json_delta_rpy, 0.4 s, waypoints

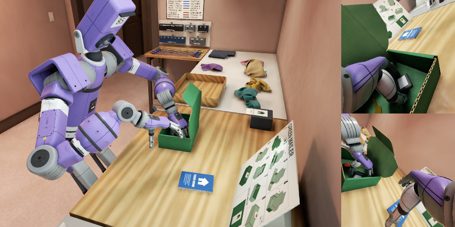R 463 -122 164, 20 17 -96, 74 62 26, 96, tips 15 -13 123, 21 106 124, 4 106 125, -12 106 122. L 446 108 17, 0 0 -100, -90 43 0, 57, tips 15 -11 124, 21 -84 125, 4 -82 125, -13 -83 121. Base. Camera 758 -878 701, -30 84 -46, 94 33 -1

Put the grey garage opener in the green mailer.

{"right": {"position": {"x": 22.0, "y": -3.9, "z": -10.0}, "rotation": {"roll": -2.2, "pitch": 1.2, "yaw": 8.2}, "thumb": {"thumb_x": -0.1, "thumb_y": 0.0, "thumb_z": 0.0}, "index": {"index_x": 0.0, "index_y": 0.1, "index_z": 0.0}, "middle": {"middle_x": 0.0, "middle_y": -0.3, "middle_z": -0.1}, "ring": {"ring_x": 0.0, "ring_y": 0.2, "ring_z": -0.1}}, "left": {"position": {"x": -1.6, "y": 0.1, "z": 36.0}, "grip": 0.56, "thumb": {"thumb_x": 0.0, "thumb_y": -1.0, "thumb_z": -0.1}, "index": {"index_x": 0.0, "index_y": 0.7, "index_z": 0.0}, "middle": {"middle_x": -0.4, "middle_y": 0.3, "middle_z": 0.0}, "ring": {"ring_x": 0.0, "ring_y": 0.1, "ring_z": 0.0}}, "base": {"forward": 0.1, "left": 0.0, "turn_left": 0.0}}
